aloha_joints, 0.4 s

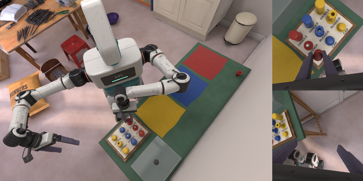R joints 109 85 -84 101 -67 96 -153, 410 -396 910, 19 35 -92, -6 -93 -37, 128. L joints 104 11 -84 110 -88 93 -94, 371 -34 857, 24 -6 -97, -25 -97 -1, 29. Torso joints 181. Base. Camera 624 16 1702, -45 6 -89, 32 94 -10
[1.822, 0.185, -1.458, 1.927, -1.534, 1.618, -1.646, 0.23, 1.909, 1.487, -1.475, 1.761, -1.172, 1.679, -2.665, 1.00, 0.181, 0.000, 0.000, 0.000]

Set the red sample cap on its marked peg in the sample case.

[1.782, 0.186, -1.500, 1.952, -1.587, 1.585, -1.628, 0.18, 1.909, 1.487, -1.475, 1.761, -1.171, 1.679, -2.666, 1.00, 0.181, 0.000, 0.000, 0.000]
